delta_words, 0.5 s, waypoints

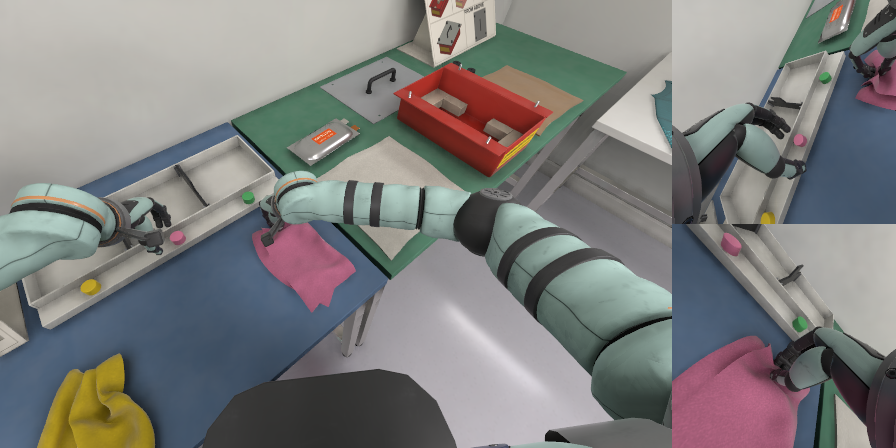R -129 556 381, 0 100 0, -66 0 75, 0, tips 14 32 104, 19 45 105, 6 44 105. L -306 443 280, 0 100 0, 19 0 -98, 44, tips 12 -11 104, 20 -67 105, 5 -67 105. Base. Camera 576, 1 82 57, 100 -1 0

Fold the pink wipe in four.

R up 30 tipaway 0t501514495i499492497m498493496 L right 0 open 1t500500500i500500500m500500500 B501499500
